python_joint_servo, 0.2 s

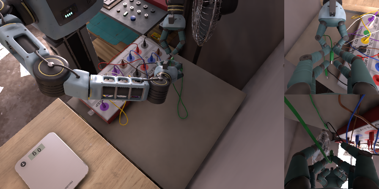R joints 83 12 -103 56 -24 60 -12, 504 103 122, -30 81 -50, -90 -42 -15, 44, tips 19 -30 131, 19 30 131, -19 8 126, -19 -8 126. L joints 85 71 -90 124 -92 45 -105, 480 139 166, 38 -55 -74, -89 -43 -14, 10, tips 19 13 131, 19 -13 131, -19 -13 131, -19 13 131. Torso joints 731. Base. Camera 745 -328 751, -34 35 -87, 77 64 -4
right.servo_j([1.442, 0.205, -1.796, 0.986, -0.420, 1.056, -0.211])
right.gripper.move(0.044)
right.move_thumb(0.019, -0.030, 0.131)
right.move_index(0.019, 0.030, 0.131)
right.move_middle(-0.019, 0.008, 0.126)
right.move_ring(-0.019, -0.008, 0.126)
left.servo_j([1.481, 1.232, -1.568, 2.158, -1.609, 0.785, -1.836])
left.gripper.move(0.010)
left.move_thumb(0.019, 0.013, 0.131)
left.move_index(0.019, -0.013, 0.131)
left.move_middle(-0.019, -0.013, 0.131)
left.move_ring(-0.019, 0.013, 0.131)
torso.move(0.731)
base.move(0.000, 0.000, 0.000)

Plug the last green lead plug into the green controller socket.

right.servo_j([1.440, 0.201, -1.796, 0.975, -0.419, 1.062, -0.213])
right.gripper.move(0.043)
right.move_thumb(0.019, -0.029, 0.131)
right.move_middle(-0.019, -0.008, 0.116)
right.move_ring(-0.019, 0.008, 0.116)
left.servo_j([1.526, 1.131, -1.583, 2.019, -1.600, 1.022, -1.737])
left.gripper.move(0.018)
left.move_thumb(0.019, 0.017, 0.131)
left.move_index(0.019, -0.017, 0.131)
left.move_middle(-0.019, -0.017, 0.131)
left.move_ring(-0.019, 0.017, 0.131)
